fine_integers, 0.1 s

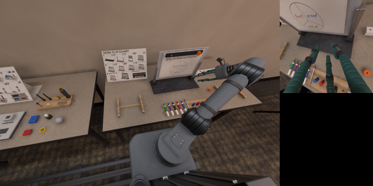R 516 -433 177, 56 39 -73, 73 -65 21, 48. Base. Camera 13 156 734, 60 -11 -79, -17 -98 0
51587,-43325,17658,-25290,-12636,-10966,4783,0,0,0

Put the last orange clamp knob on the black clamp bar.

51025,-43632,15659,-25167,-14462,-9232,4782,-1,1,0
